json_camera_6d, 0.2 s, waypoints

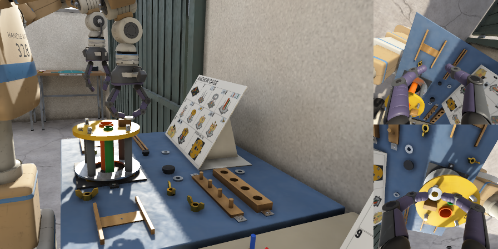R -164 -17 839, -3 97 24, -80 12 -59, 23, tips 0 -22 130, 0 18 131. L -333 -141 1130, -3 97 24, 61 -17 77, 38, tips 0 28 146, 0 -27 146. Base. Camera 367, 3 -97 -24
{"right": {"position": [-0.164, -0.017, 0.839], "rotation": [0.600, 0.213, -0.772, -0.800, 0.121, -0.588], "gripper": 0.023, "thumb": [0.000, -0.022, 0.130], "index": [0.000, 0.018, 0.131]}, "left": {"position": [-0.333, -0.141, 1.130], "rotation": [-0.793, -0.172, 0.585, 0.609, -0.172, 0.775], "gripper": 0.038, "thumb": [0.000, 0.028, 0.146], "index": [0.000, -0.027, 0.146]}, "base": [0.000, 0.000, 0.000]}

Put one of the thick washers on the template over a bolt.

{"right": {"position": [-0.166, -0.007, 0.842], "rotation": [0.607, 0.203, -0.769, -0.795, 0.131, -0.593], "gripper": 0.009, "thumb": [0.000, -0.016, 0.128], "index": [0.000, 0.009, 0.127]}, "left": {"position": [-0.333, -0.141, 1.130], "rotation": [-0.793, -0.173, 0.585, 0.609, -0.173, 0.774], "gripper": 0.038, "thumb": [0.000, 0.028, 0.146], "index": [0.000, -0.027, 0.146]}, "base": [0.000, 0.000, 0.000]}
